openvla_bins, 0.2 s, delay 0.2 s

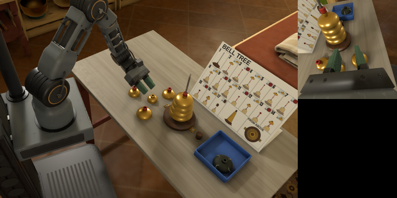R -4 -48 1207, 64 77 -6, -67 51 -54, 36. Base. Camera 1734, 8 -67 -74

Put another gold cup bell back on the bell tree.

117 137 136 128 128 128 98 128 128 128
